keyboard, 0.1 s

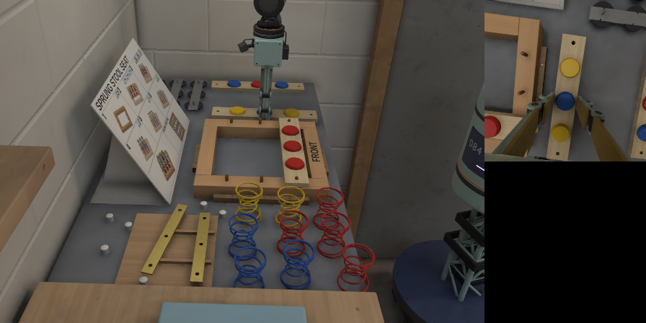R 86 687 1351, 0 100 0, 4 0 100, 57. Base. Camera 1575, 1 55 84, 100 -2 0

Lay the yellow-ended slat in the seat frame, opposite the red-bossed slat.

> a2 r16 s5 x9
